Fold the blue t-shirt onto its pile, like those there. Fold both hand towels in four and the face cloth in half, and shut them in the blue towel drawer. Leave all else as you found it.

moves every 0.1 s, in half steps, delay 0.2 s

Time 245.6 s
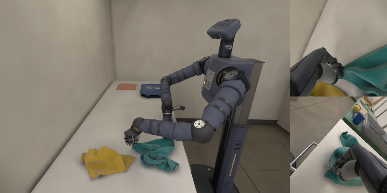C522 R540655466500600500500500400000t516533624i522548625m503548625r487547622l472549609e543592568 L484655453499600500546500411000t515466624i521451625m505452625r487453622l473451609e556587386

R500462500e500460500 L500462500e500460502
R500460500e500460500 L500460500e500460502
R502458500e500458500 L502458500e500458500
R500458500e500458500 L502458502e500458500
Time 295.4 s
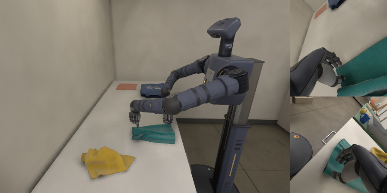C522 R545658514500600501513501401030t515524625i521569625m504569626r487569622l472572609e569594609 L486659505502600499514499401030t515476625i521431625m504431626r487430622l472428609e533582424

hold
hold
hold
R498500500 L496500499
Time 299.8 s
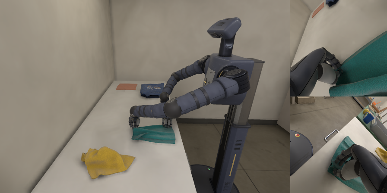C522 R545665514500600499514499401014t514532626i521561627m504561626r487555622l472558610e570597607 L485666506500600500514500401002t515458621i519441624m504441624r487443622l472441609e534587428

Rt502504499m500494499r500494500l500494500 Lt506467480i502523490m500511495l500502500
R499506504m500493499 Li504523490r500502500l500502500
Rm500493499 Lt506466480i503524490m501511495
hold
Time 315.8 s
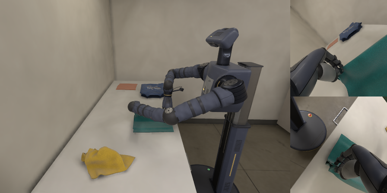C522 R547650538502589546496546412001t512538624i520554625m501554626r487548622l472549610e566591613 L486649540502588547497547412000t518456622i521442627m504446626r488452622l472450609e536606443

R502534537506500501500 L502534537504500499500e507498558
R501530533506500499500 L501530535504500501500e511500558
R501528531506500499500 L503530531504500501500e517504561
R502526527504500501500 L500526526504500501500
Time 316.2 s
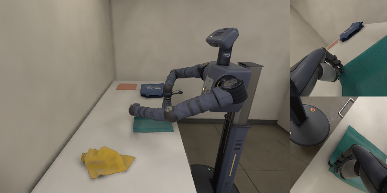C522 R547657546502586550496550414001t512538624i520554625m501554626r487548622l472549610e571592617 L486657549502586551497551414000t518456622i521442627m504446626r488452622l472450609e539607455

R503522523504500501500 L501520522504498501500
R502512514 L502512514
hold
L500500498
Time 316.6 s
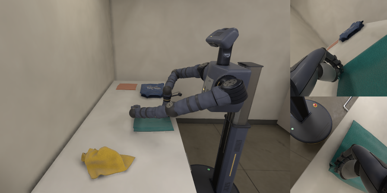C522 R548662551502585553496553415001t512538624i520554625m501554626r487548622l472549610e573592618 L486662554502585553497553415000t518456622i521442627m504446626r488452622l472450609e542606466

hold
hold
hold
hold
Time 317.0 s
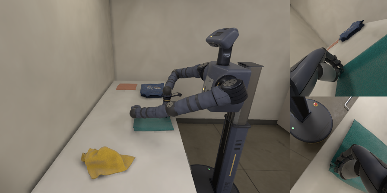C522 R548663552502585553496553415001t512538624i520554625m501554626r487548622l472549610e573592618 L487662554501585553498553415000t518456622i521442627m504446626r488452622l472450609e542607466

hold
L502500500
L502500502500502500500
hold
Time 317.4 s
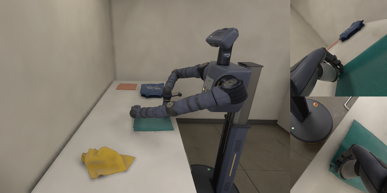C522 R548663552502585553496553415001t512538624i520554625m501554626r487548622l472549610e573592618 L487662554501585553498553415000t518456622i521442627m504446626r488452622l472450609e542607466

hold
hold
hold
Rt508540478i499479490m504487493r500501500l499501500 Lt503468481i498526488m501511494r499498500l500499500
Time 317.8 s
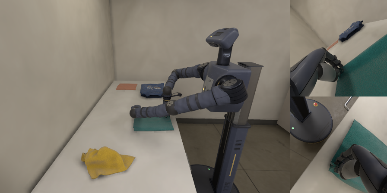C522 R548663552502585553496553415001t512538624i520554625m501554626r487548622l472549610e573592618 L487663555502585553497553415000t518456622i521442627m504446626r488452622l472450609e542606469

Rt505521491i500493496m504496497r500509501l499506500 Lt500487493i499512494m500501497r499492500l500494500
Rt503496500i500509500m502509499r499516500l499518500 Lt497510501i500496498m500490499r500484500l499483501
Rt503487501i500514500m501513499r500517500 Lt497519502i499490498m499487499r500480501l500482500
Rt503484501i500513500m501513499 Lt496521502i500490499m500487500r501487500l501489500
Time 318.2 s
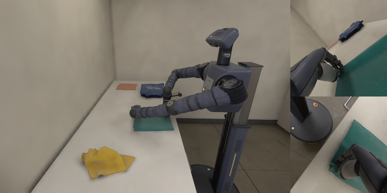C522 R548663552502585553496553415002t512538624i521554625m501555626r487550622l472551609e573592618 L487663555502585553497553415000t519456622i522442627m505445626r487450622l472449609e542606468

Rt502487500i500509500r501507500l501507499 Lm500493501l501493499
Rt500496500i500503500m501502500 Lt499504501i500498501m500498501r500499499
Rt499501500l501503500
Li500501500m500501500
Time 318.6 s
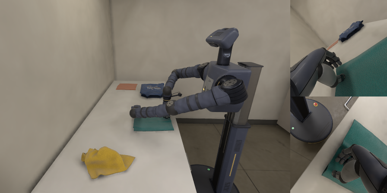C522 R548662552502585553496553415031t516523624i521569625m504569625r487567622l472569609e573592618 L487662555502585553497553415030t515476624i521431625m504431625r488432622l472431609e542606468

hold
Ri500500501
Lt501501500
hold
hold
Rm501500501
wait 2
Ri501500499
hold
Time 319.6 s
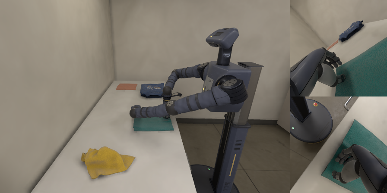C522 R548662552502585553496553415028t515525625i522568625m505568626r488569622l472571609e573592618 L487662555502585553497553415028t515475624i521432625m504431626r487432621l472429609e542606468

Rm499501500
Ri500501500m499501499
R500492498t500494500i499507500m499508499r500506500l500506500 L500492498t500507500i500494500m500494500r500494500l500494500
R501478494m500509500 L499478494t500509500
R499468492m500507500 L500468490r500495500
R499464492m500501500 L500464490t500502500
R499464492m500498500 L501464492t500499500
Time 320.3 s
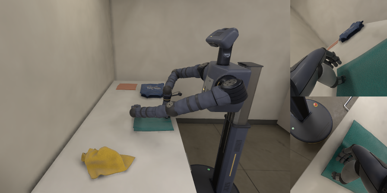C522 R548660551502585553496553415040t515520625i521574625m504576625r488574622l472576609e573591618 L487660554502585553497553415040t515481625i521427625m504426626r487426622l472424609e540607461

R501464494 L501462496t500498500
R501464496e492480501 L501462496
R501462494 L499462494
R499462494 L499462492e486482472
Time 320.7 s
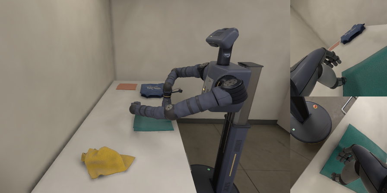C522 R548653550502585553496553415041t515519624i521575625m504575625r488574622l472577609e572589618 L487653553502585553497553415041t515482625i521426625m504425626r487425622l472423609e538606455

R499462494 L499462494e486480474
R499462494 L501462494e488482476
R501462494 L501460494e491482478
R501470496 L501470496
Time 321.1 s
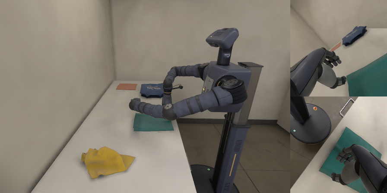C522 R548644548502585553496553415040t515519624i521575625m504574625r488574622l472577609e569585618 L487644551502585553497553415040t515481624i521426625m504425626r487425622l472423609e535602448

L500486498
hold
L500500500
R500500500
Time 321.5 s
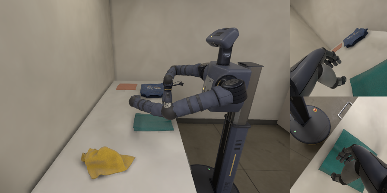C522 R548639548502585553496553415040t515519624i521575625m504574625r488574622l472577609e568583618 L487639550502585553497553415040t515481624i521426625m504425626r487425622l472423609e534600446

R497498491498504502500 L501496480498498500500
R492496476493514507500 L503490444494494497500
R485494463491520509500 L503488415490490496500e491476401
R484494459489522508500 L505486406488490496500
